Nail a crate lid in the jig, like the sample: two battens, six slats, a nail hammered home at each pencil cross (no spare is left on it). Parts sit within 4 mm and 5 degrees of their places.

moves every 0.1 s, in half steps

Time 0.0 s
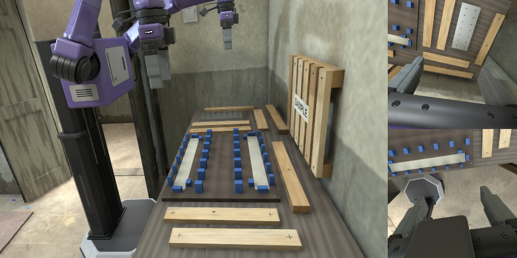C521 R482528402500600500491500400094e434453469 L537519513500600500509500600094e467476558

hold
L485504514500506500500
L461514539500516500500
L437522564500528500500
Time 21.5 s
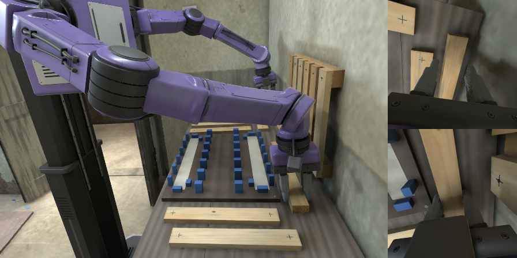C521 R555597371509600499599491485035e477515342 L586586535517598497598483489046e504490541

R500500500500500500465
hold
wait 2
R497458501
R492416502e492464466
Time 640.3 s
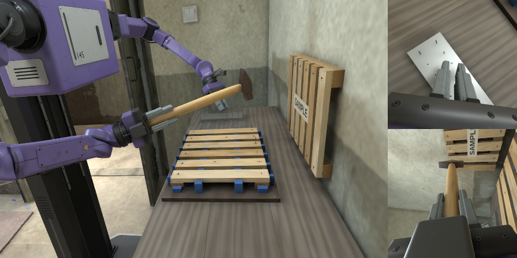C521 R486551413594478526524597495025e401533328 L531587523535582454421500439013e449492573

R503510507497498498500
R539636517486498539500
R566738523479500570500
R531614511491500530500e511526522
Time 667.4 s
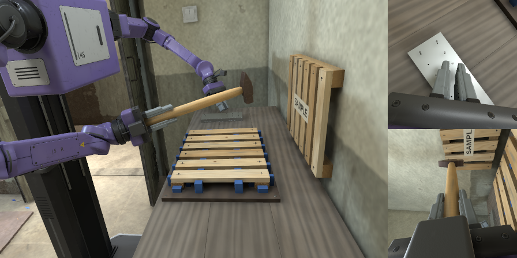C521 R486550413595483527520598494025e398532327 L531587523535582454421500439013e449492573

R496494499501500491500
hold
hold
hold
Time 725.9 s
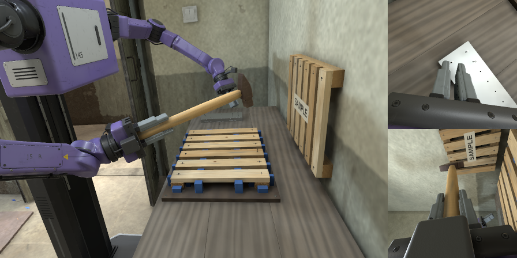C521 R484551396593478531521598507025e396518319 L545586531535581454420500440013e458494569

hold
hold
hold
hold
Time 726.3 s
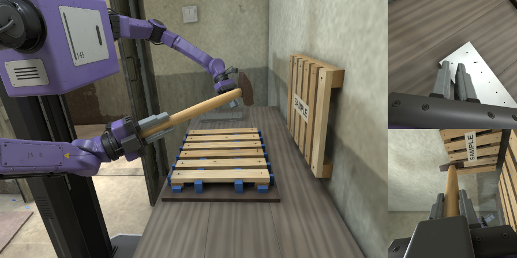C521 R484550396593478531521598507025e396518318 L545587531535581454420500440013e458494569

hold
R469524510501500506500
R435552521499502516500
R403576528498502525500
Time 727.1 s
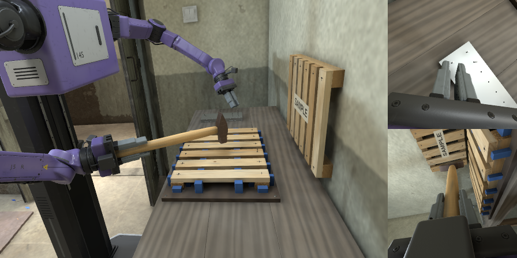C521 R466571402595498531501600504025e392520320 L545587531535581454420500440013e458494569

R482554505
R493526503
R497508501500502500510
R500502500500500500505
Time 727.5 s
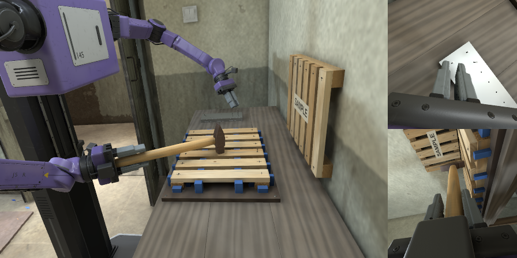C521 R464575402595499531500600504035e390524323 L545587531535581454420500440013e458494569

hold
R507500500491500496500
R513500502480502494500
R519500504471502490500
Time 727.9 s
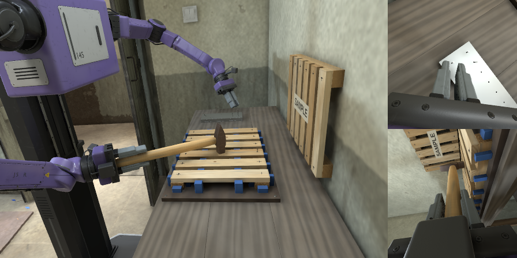C521 R465576402595499530501600498030e391524323 L545587531535581454420500440013e458494569

R521500505468502490500
R515500503477502491500
R509500501486500495500
hold
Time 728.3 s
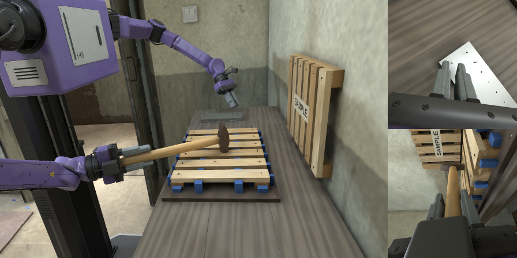C521 R468576403595499530505599486030e392526323 L545587531535581454420500440013e458494569

hold
hold
R500500500500500500470
hold
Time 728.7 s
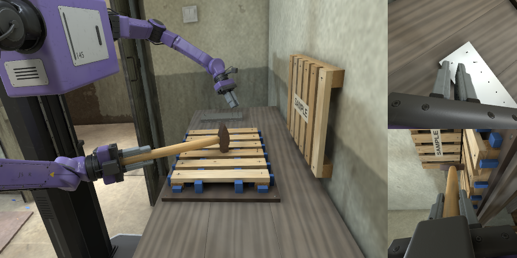C521 R468576403595500530505599485025e392525323 L545587531535581454420500440013e458494569

hold
R500496500
hold
hold
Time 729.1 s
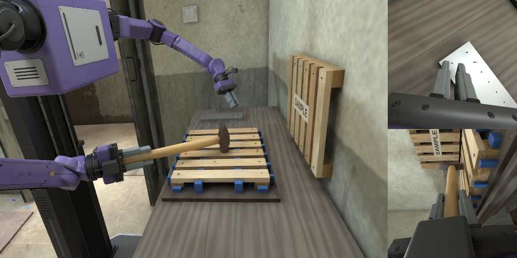C521 R468576403595501530504599485025e392525323 L545587531535581454420500440013e458494569

R500492500
R500462500
R500432500
R500432500
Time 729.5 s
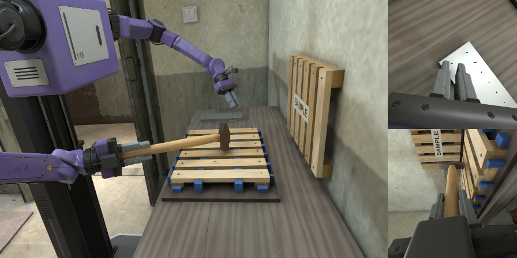C521 R468570403595503530502599484025e392523322 L545587531535581454420500440013e458494569

R499452502
hold
hold
hold
hold
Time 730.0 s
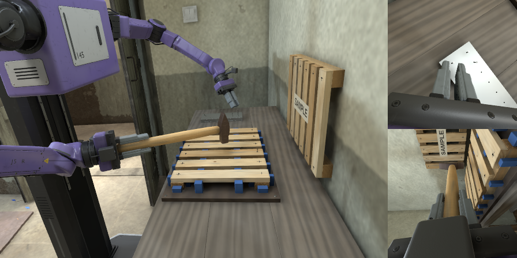C521 R468567403595502530503599485025e392520320 L545587531535582454420500440013e458494569

R533462486507498486500
R566430475511496476500
R592400464515496467500
R596396462516496465500
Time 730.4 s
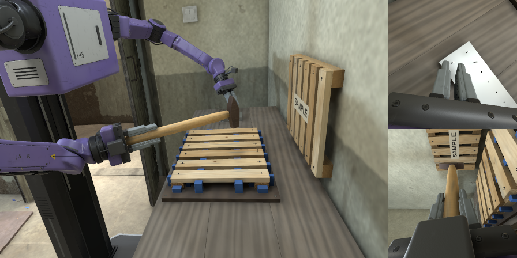C521 R477557399594491532513599490025e394517318 L545587531535581454420500440013e458494569

R571420471514498473500e513490495
R548474487507498490500
R559620513490502537500
R580740535476502574500
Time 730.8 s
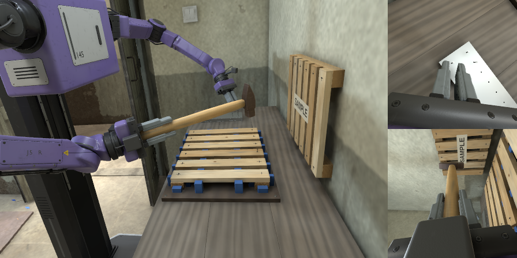C521 R487559397595494532510599490025e397516318 L545587531535581454420500440013e458494569

R543634519489500538500e517564531
R474420492510498471500e485474487
R432324475517496446500
R445344482514498454500
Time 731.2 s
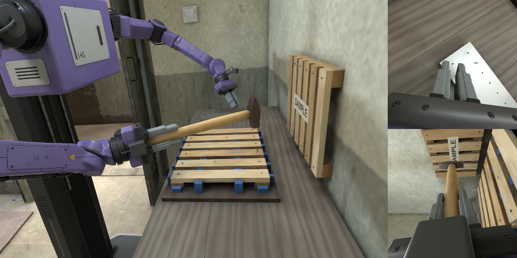C521 R487556397594489532515599492025e397520319 L546587531535582454420500440013e458494569

R503532509498498511500
R567714533479500566500e534592550
R555664526485500550500e521572536
R488456497507500483500e489488495
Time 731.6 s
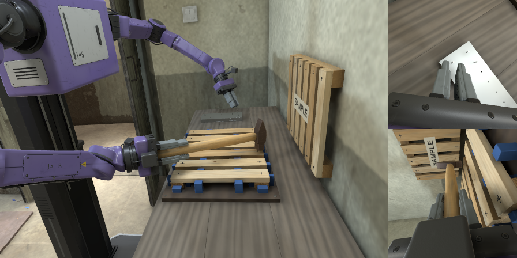C521 R493573400595506532499599486026e400526323 L546587531535582454420500440013e458494569

R432326475520498446500e470424463
R432326475516498448500e474422460
R461398490
R487460498505498486500
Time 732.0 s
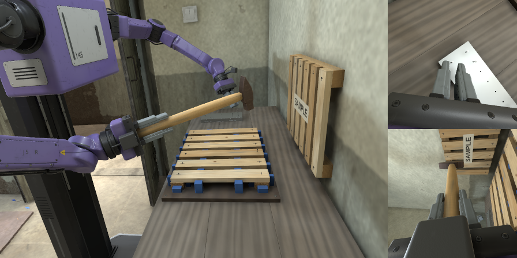C521 R484550396593483532520598494025e396516318 L545586531535581454420500440013e458494569

hold
hold
R497494501503500492500
hold
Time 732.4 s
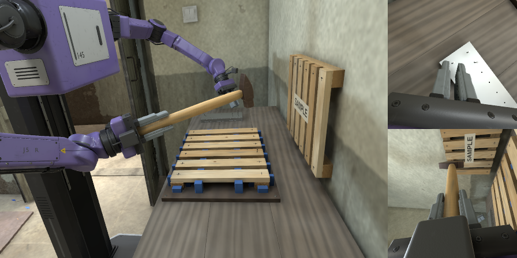C521 R484549396593482532521598494025e396515317 L545587531535581454420500440013e458494569

hold
R500498500502500494500
hold
hold
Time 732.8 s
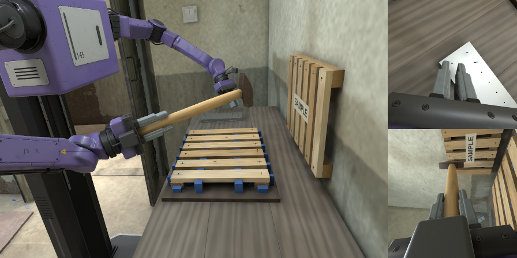C521 R484550396593482532521598495025e396515318 L546587531535582454420500440013e458494569

R499496504500500493500
R507520512497500501500
R544640528486502539500
R578748541476502574500e538606558
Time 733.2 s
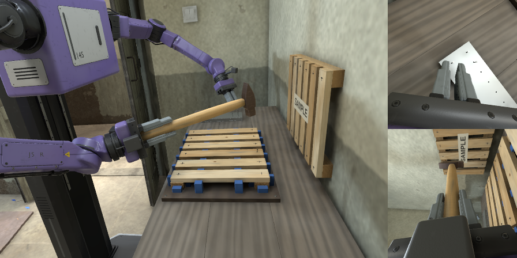C521 R487559398594492532512599490025e396518319 L545587531535581454420500440013e458494569

R545642523487500540500e517562531
R476426493509498472500e486474485
R431320473518498445500e467420456
R443334478e475428461
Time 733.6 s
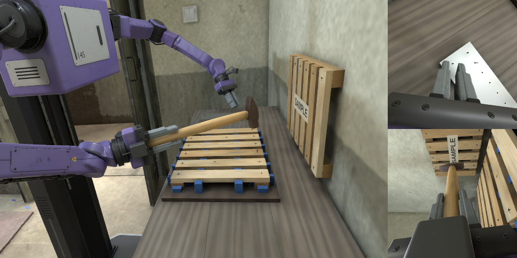C521 R487557398594488532516598491025e397521320 L546587531535582454420500440013e458494569

R498512506501500503500e500506500
R563702531482500562500e530582545
R560682529483500554500e523576540
R498488499503500492500e494498498
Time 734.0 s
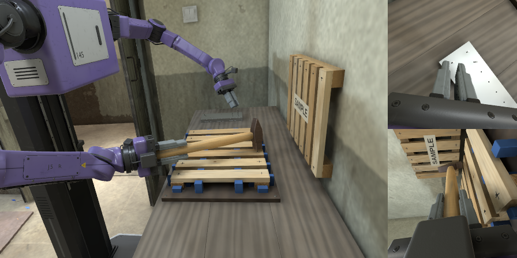C521 R493573401594504533500599486026e399527323 L546587532535582454420500440013e458494569

R440330474518500445500e471430461
R434318472517500446500e470422455
R478444497509498477500e490486490
R548650525487500544500e520566535
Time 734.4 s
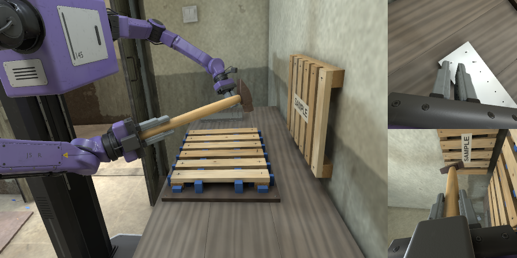C521 R485555397594486532518598492025e396518319 L545586531535581454420500440013e458494569

R571712534479500566500e529588549
R520554509498500513500e504524512
R455356481518500449500e480446469
R429316469518502445500e471418454
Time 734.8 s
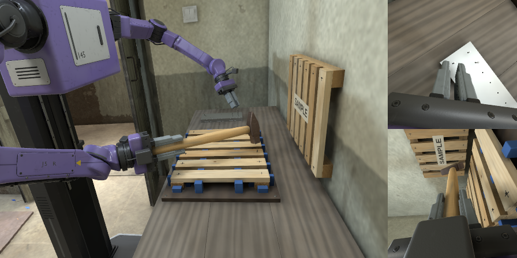C521 R489563398595496532508599489025e397524322 L546587531535582454420500440013e458494569

R461384486513500460500e484460477
R528590516493500524500e510544521
R575724536480500569500e531592550
R540616520491500535500e512548525
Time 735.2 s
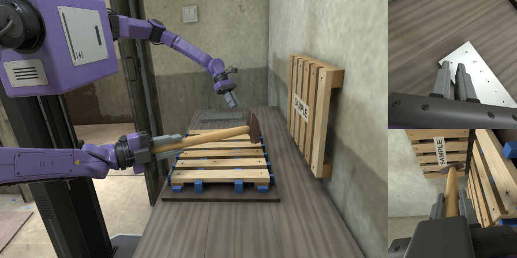C521 R492573400595507531498599485026e397524322 L545587531535581454420500440013e458494569

R471402490512498465500e485464480
R431314470518500445500e468418454
R444334476517500451500e477432463
R468418493e487470484
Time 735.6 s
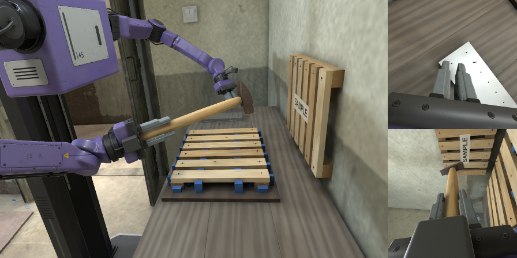C521 R484552397593483532520598493025e395519319 L545586531535581454420500440013e458494569

hold
hold
hold
hold
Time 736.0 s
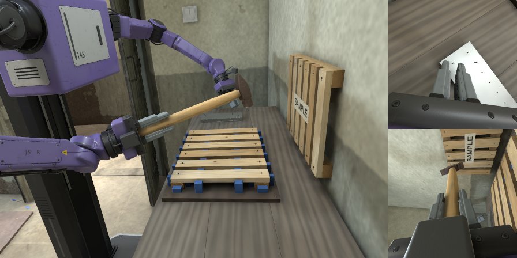C521 R484550397593482532521597494025e395517318 L546587531535582454420500440013e458494569

hold
R497496501
R499498502
R482514505509500501500
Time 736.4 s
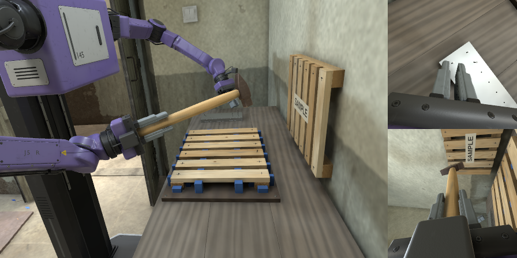C521 R484550397593481532522597494025e395517318 L545587531535582454420500440013e458494569

R458532508517502511500
R436550512524502521500
R424558516526500525500
R423560518529500525500
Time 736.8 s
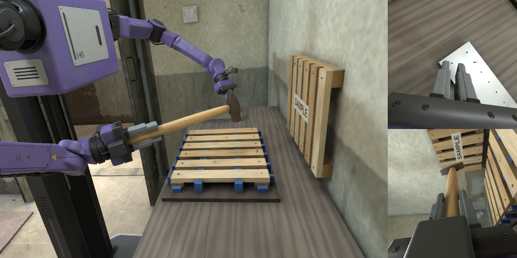C521 R475558399595490529509599505025e392518319 L545587531535581454420500440013e458494569

R425562517529500525500
R439574514524500521500
R456586511517500514500
R474576506
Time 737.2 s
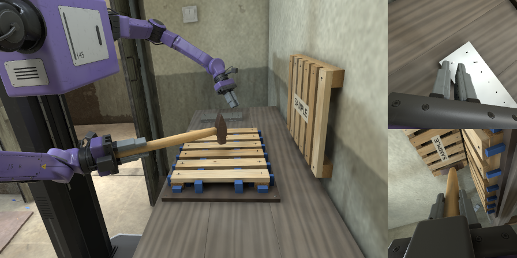C521 R465571401596499528496599517025e389521321 L545587531535581454420500440013e458494569

R488554504
R497526501
R500510500500500500510
R500502500500500500505
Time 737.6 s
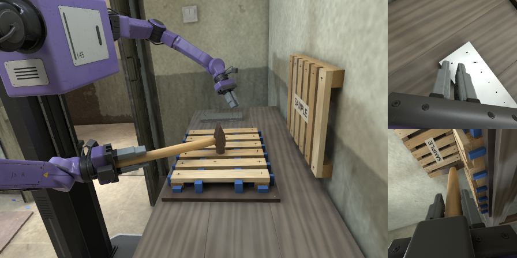C521 R465576401596500528495598517035e389524323 L545587531535581454420500440013e458494569

hold
hold
R500500500
R503500502491500496500
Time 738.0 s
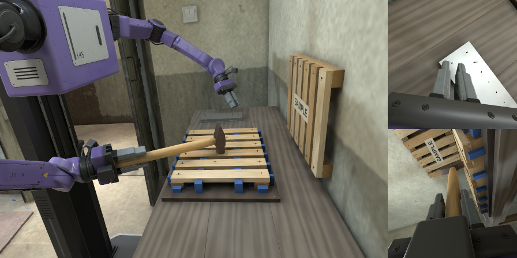C521 R465576401596500528495598517030e389524323 L545587531535581454420500440013e458494569

R507498505478500493500e495506504
R510498507469498489500
R513498506463498487500
R514498507460498487500
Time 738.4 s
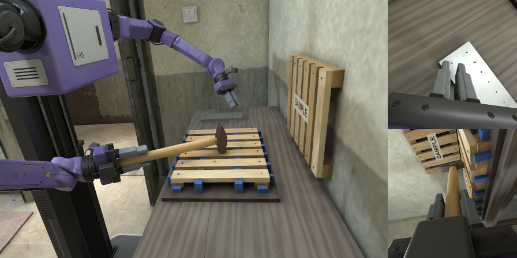C521 R466576402596499529500600501030e389525324 L545587531535581454420500440013e458495569

R515500506460498487500
R511500505470500491500
hold
hold
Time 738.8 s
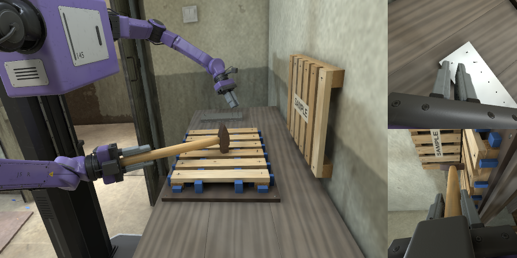C521 R467576403596499529505599486030e390526324 L545587531535581454420500440013e458495569

hold
hold
R502500501500498500470
hold
hold
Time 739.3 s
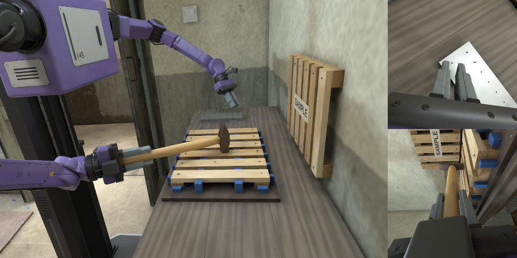C521 R468576403595500530505599485025e390526324 L545587531535581454420500440013e458495569

hold
hold
hold
R500496500
R500468500
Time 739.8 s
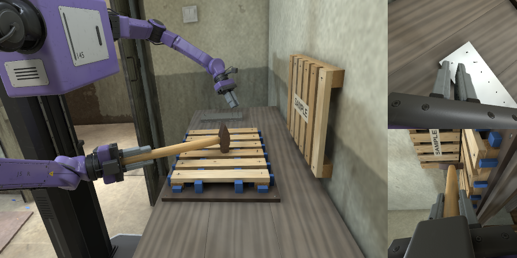C521 R468576403595501530504599485025e390525324 L545587531535581454420500440013e458495569

R500436500
R500430500
R500446500
hold
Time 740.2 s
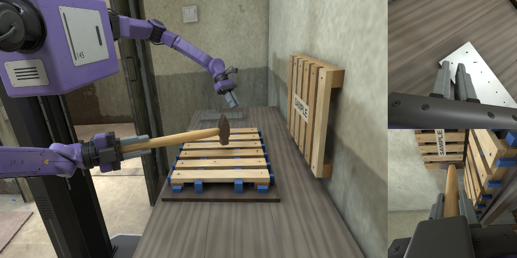C521 R468567403595502530503599484025e390520321 L545587531535581454420500440013e458495569

hold
R500494500
hold
hold
R531466487506500485500
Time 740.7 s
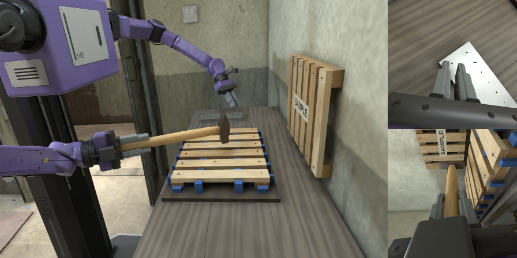C521 R468566403595502530503599485025e390520320 L545587531535581454420500440013e458495569

R563434475511498476500
R591408465516496465500
R595404463518494464500
R570426472513496470500
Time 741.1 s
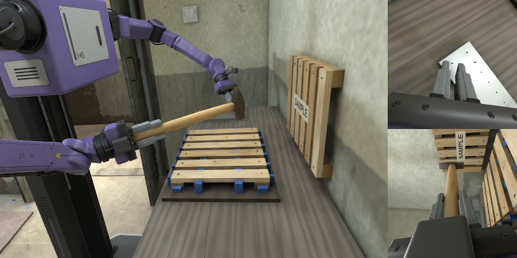C521 R481554398594486532518598492025e394517318 L545587531535582454420500440013e458495569

R545478487505498489500e508508503
R559622513489502534500e513562531
R580742535478502572500e531606557
R540634523489502538500e514564533
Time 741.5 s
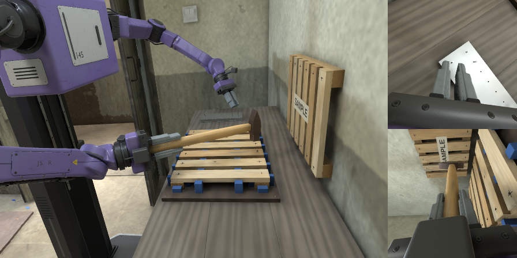C521 R491572399595506531498599486026e397523321 L545587531535581454420500440013e458494569

R470418494510498471500e486472485
R427320479518498445500e469422457
R442344482514498454500e478434465
R504530508499498509500e504512505
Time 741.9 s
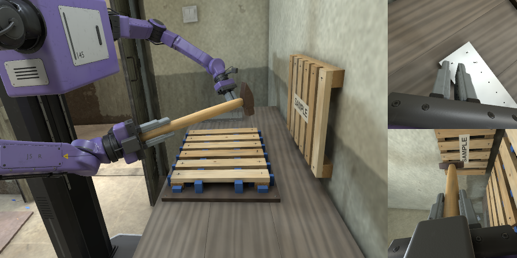C521 R484553397593483532520598493025e395519319 L545587531535581454420500440013e458494569

R571712527479500566500e533584547
R559662521486500549500e521568536
R488454497505500482500e491486492
R430324482518498445500e471428461
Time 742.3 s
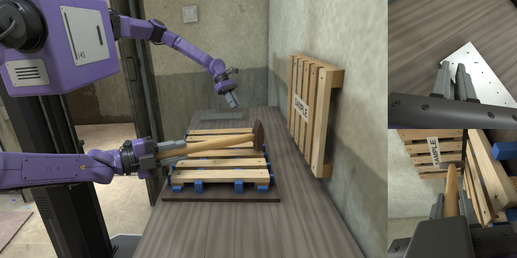C521 R490569398595501531503599488026e397527324 L546587531535582454420500440013e458494569

R430322482516498448500e475424459
Re489468485
hold
hold
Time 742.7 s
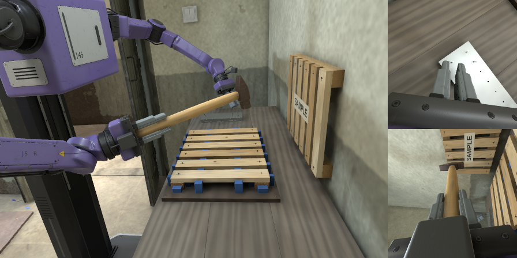C521 R483551397593482532521598494025e394517319 L545587531535581454420500440013e458494569

hold
R498494499503500492500
hold
hold
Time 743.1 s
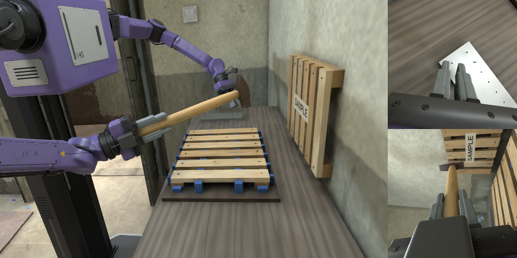C521 R483551397593481532522597494025e394517319 L545587531535581454420500440013e458494569

hold
R508496498513498499500
R511496495521498502500
R511496495522498500500
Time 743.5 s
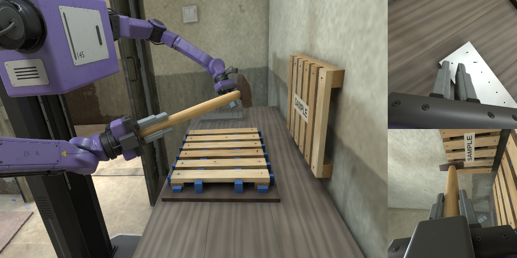C521 R484551396593481532520598500025e394517319 L545587531535581454420500440013e458494569

R512518501513498506500
R545630519495500540500
R579746537478502575500e535604558
R549654524487500544500e517566536
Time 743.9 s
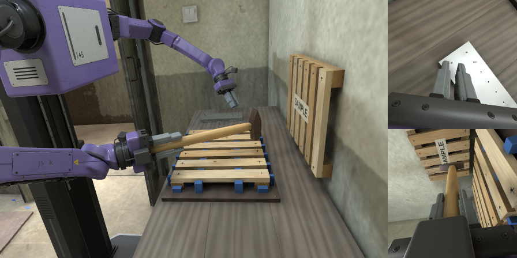C521 R492572399595505531496600496026e397524322 L545587531535581454420500440013e458494569

R480440494509500477500e486480488
R430322474518498445500e469418453
R435328475517498451500e474420453
R489486502502498497500e496494495
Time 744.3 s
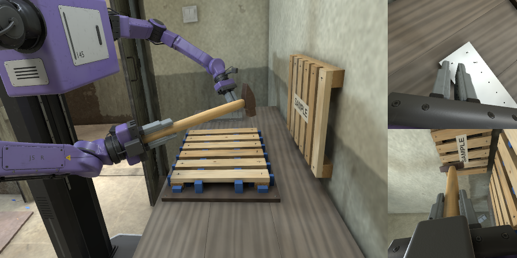C521 R485553396593483531517598503025e395520320 L545587531535581454420500440013e458494569

R556678528483500556500e521574541
R567702533480500561500e525586549
R512526508499500504500e497516508
R447340481517498446500e478438465
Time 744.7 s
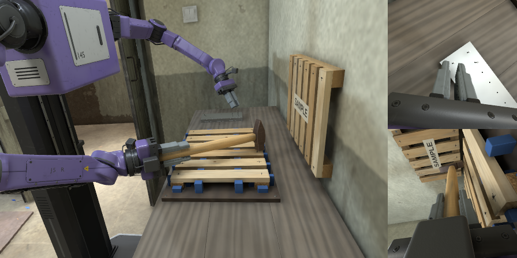C521 R492572399595502532498600497025e398529325 L546587532535582454420500440013e458494569

R428314470517500446500e469414450
R449362482e486446471
Re494480491
R497480501
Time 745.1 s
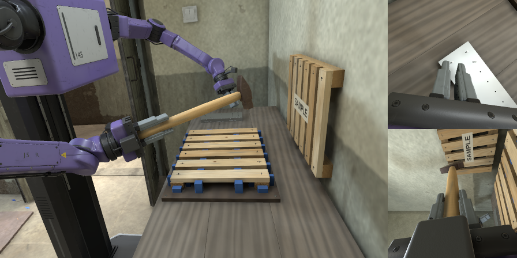C521 R484551396593481531519598504025e394518319 L545587531535581454420500440013e458494569

hold
hold
hold
hold
